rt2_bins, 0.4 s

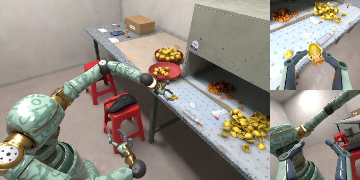R 413 52 829, -75 62 24, 55 77 -32, 40, tips 0 -26 97, 0 25 97. L 639 327 846, 82 8 -57, 5 -100 -6, 23, tips 0 17 96, 0 -17 97. Camera 610 -350 1411, -19 76 -62, 97 24 -1

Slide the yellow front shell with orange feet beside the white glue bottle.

0 128 128 128 128 128 128 133 128 128 128 128 128 128 162 149 101 134 138 181 229 128 130 129 128 125 129
